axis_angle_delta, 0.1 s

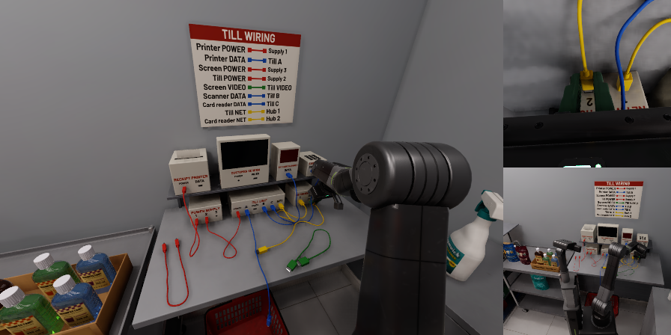R 457 497 960, 12 48 -87, -97 25 1, 15. Base. Head 60 24. Camera -122 82 1426, 46 79 -41, 86 -51 0

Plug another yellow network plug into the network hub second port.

position: 0.2 0.8 0.0; rotation: 0.69 -0.72 0.05 0.1; gripper: 0.0
base: 0.0 0.0 0.0
head: -0.1 0.1
